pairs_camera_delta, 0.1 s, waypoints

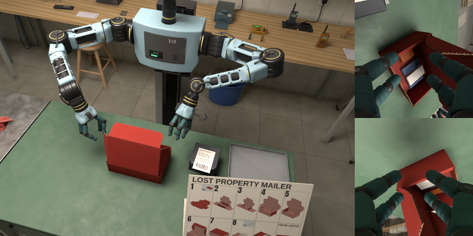R -346 66 1162, 30 78 55, 68 -58 46, 31, tips 18 -24 131, 19 24 131, -19 23 131, -19 -24 131. L -1 68 1133, -36 91 21, -41 5 -91, 40, tips 19 28 131, 19 -28 131, -19 -28 131, -19 28 131. Base. Camera 1882, 5 -67 -74

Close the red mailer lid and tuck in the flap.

R: position x=-7 y=-2 z=-19 rotation rx=-10.8 ry=-20.6 rz=-4.2 grip=+4 thumb thumb_x=+0 thumb_y=-1 thumb_z=+0 index index_x=+0 index_y=+2 index_z=+0 middle middle_x=+0 middle_y=+2 middle_z=+1 ring ring_x=+0 ring_y=-1 ring_z=+0 | L: position x=+40 y=+20 z=-27 rotation rx=+1.4 ry=+5.3 rz=+4.0 grip=-1 thumb thumb_x=+0 thumb_y=+0 thumb_z=+1 index index_x=+0 index_y=+0 index_z=-1 middle middle_x=+0 middle_y=+0 middle_z=+0 ring ring_x=+0 ring_y=+0 ring_z=+0 | base forward=+0 left=+0 turn_left=+0.1
